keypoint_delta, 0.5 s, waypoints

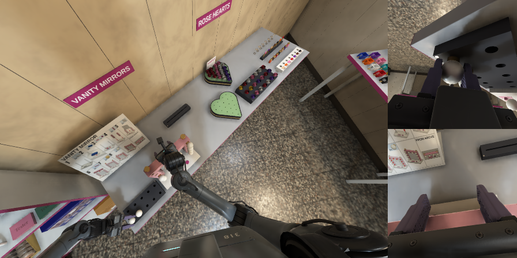R -173 708 167, -43 78 44, 71 0 70, 80. L -380 945 -224, 58 82 0, 0 0 100, 35. Base. Head -10 68. Camera 988, 0 93 37, 100 0 0

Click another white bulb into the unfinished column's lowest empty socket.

R502504498503500503497499497 L500470510500500465500500535 B500500500 E501500
